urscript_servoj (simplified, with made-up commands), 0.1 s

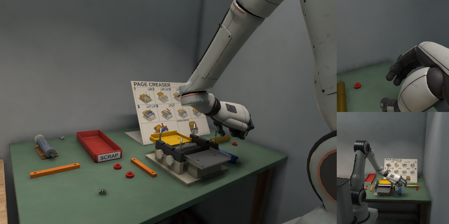R joints 0 17 122 -95 78 157, 563 -240 110, 44 -46 -77, -50 -84 22, 41, tips 21 35 177, 33 97 178, 9 98 178, -14 57 94, -31 55 85. Torso joints 441. Base. Camera -39 358 335, 87 -45 -20, -44 -89 8
servoj([0.0083, 0.3043, 2.1331, -1.6635, 1.3608, 2.7337])
rq_move(179)
set_thumb([0.021, 0.035, 0.177])
set_index([0.033, 0.097, 0.178])
set_middle([0.009, 0.098, 0.178])
set_ring([-0.014, 0.057, 0.094])
set_little([-0.031, 0.055, 0.085])
set_torso([0.441])
set_base([0.000, 0.000, 0.0000])

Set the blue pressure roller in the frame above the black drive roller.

servoj([0.0080, 0.2919, 2.1283, -1.6580, 1.3665, 2.7139])
rq_move(178)
set_thumb([0.021, 0.035, 0.176])
set_little([-0.030, 0.055, 0.085])
set_torso([0.428])
